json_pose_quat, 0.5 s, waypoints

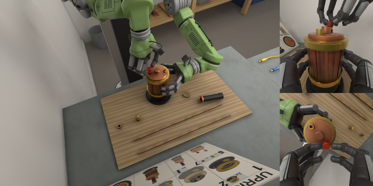R 468 -39 179, -1 0 -100, 52 -85 0, 21, tips 18 -18 130, 18 19 131, -18 18 130, -18 -18 130. L 490 -1 100, 0 -100 -4, -100 0 0, 79, tips 18 45 146, 18 -50 147, -18 -50 146, -18 45 146. Base. Camera 880 -155 620, -58 10 -81, 35 93 -13
{"right": {"position": [0.468, -0.039, 0.179], "rotation": [0.001, -0.963, -0.271, 0.002], "gripper": 0.021, "thumb": [0.018, -0.018, 0.130], "index": [0.018, 0.019, 0.131], "middle": [-0.018, 0.018, 0.130], "ring": [-0.018, -0.018, 0.130]}, "left": {"position": [0.490, -0.001, 0.100], "rotation": [0.491, 0.510, -0.511, 0.488], "gripper": 0.079, "thumb": [0.018, 0.045, 0.146], "index": [0.018, -0.050, 0.147], "middle": [-0.018, -0.050, 0.146], "ring": [-0.018, 0.045, 0.146]}, "base": [0.000, 0.000, 0.000]}

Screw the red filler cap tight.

{"right": {"position": [0.485, -0.047, 0.179], "rotation": [0.001, -0.648, -0.762, 0.000], "index": [0.018, 0.018, 0.130], "ring": [-0.018, -0.017, 0.130]}, "left": {"gripper": 0.065, "thumb": [0.018, 0.014, 0.140], "index": [0.018, -0.003, 0.137], "middle": [-0.018, -0.001, 0.135], "ring": [-0.018, -0.002, 0.133]}}
